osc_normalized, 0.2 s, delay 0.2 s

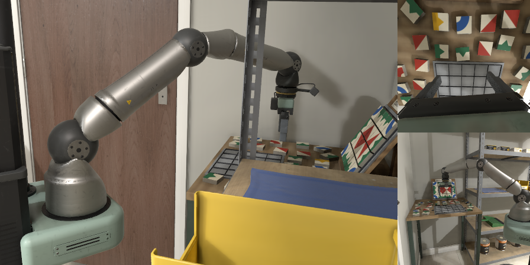R 703 -60 116, 0 0 -100, -71 -71 0, 110. Base. Camera -231 -885 443, 56 78 -27, 82 -58 3

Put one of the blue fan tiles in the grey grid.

[0.001, 0.000, -0.050, 0.000, 0.000, 0.000, -1.00, 0.000, 0.000, 0.000]
